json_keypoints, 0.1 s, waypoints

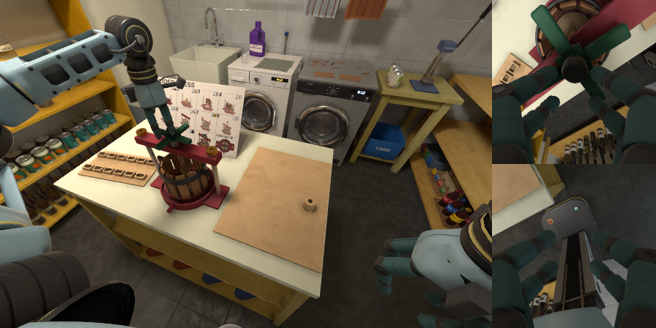R 273 -161 1116, -1 0 -100, -43 -90 1, 34, tips 19 -25 131, 19 25 131, -19 25 131, -19 -26 131. L 468 417 1125, 0 0 -100, -64 -77 0, 32, tips 18 24 131, 19 -24 131, -19 -24 131, -19 24 131. Base. Head 21 44. Camera 129 31 1431, 66 26 -70, 36 -93 0
{"right": {"points": [273.4, -160.4, 1236.4, 284.1, -136.4, 1116.2, 261.0, -185.3, 1116.6], "thumb": [18.8, -25.4, 130.7], "index": [18.6, 24.9, 131.3], "middle": [-18.6, 25.4, 131.1], "ring": [-18.6, -25.6, 130.8]}, "left": {"points": [467.9, 417.3, 1244.9, 451.6, 397.2, 1124.9, 484.8, 437.2, 1124.9], "thumb": [18.5, 24.1, 130.8], "index": [18.6, -24.1, 131.0], "middle": [-18.6, -23.8, 131.4], "ring": [-18.6, 24.1, 131.2]}, "base": [0.0, 0.0, 0.000], "head": [0.373, 0.775]}

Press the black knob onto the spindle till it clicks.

{"right": {"points": [273.5, -161.2, 1235.9, 285.0, -136.7, 1115.9, 261.8, -185.8, 1116.0], "thumb": [18.9, -25.4, 130.7], "index": [18.6, 25.2, 130.6], "middle": [-18.6, 25.9, 131.0], "ring": [-18.6, -25.7, 130.8]}, "left": {"points": [467.8, 416.7, 1238.6, 451.5, 397.4, 1118.5, 484.3, 436.8, 1118.6], "thumb": [18.4, 23.9, 130.8], "index": [18.6, -23.3, 131.0], "middle": [-18.6, -23.6, 130.9], "ring": [-18.6, 24.4, 131.2]}, "base": [0.1, -0.3, 0.000], "head": [0.377, 0.777]}
